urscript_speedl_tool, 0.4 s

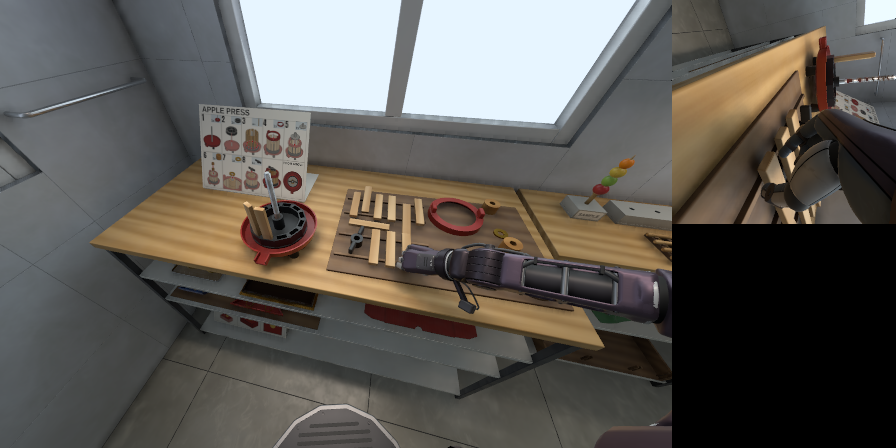R 191 486 340, 11 80 59, -98 0 19, 20, tips 12 17 104, 13 62 106, 5 37 62, -9 34 55, -18 33 50. Base. Camera 524, 0 70 71, 100 0 0

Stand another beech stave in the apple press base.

speedl(in_tool([0.014, 0.000, 0.019, 0.00, 0.00, 0.00]), a=5)
rq_move(193)
set_thumb([0.000, 0.000, 0.000])
set_index([0.000, 0.000, 0.000])
set_middle([0.000, 0.000, 0.000])
set_ring([0.000, 0.000, 0.000])
set_little([0.000, 0.000, 0.000])
set_base([0.000, 0.000, 0.000])
